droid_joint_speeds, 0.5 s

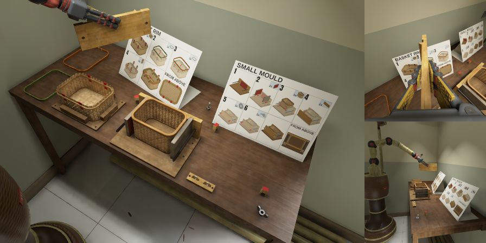R joints -44 0 63 59 -77 36 -78, 693 426 360, 84 3 -54, 1 -100 -3, 17. Torso joints 287. Base. Camera 474 -556 869, 34 57 -75, 89 -45 6

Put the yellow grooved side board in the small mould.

[0.14, -0.19, 0.13, 0.23, 0.05, 0.37, 0.32, 1.00, 0.000, 0.000, 0.000, 0.000]
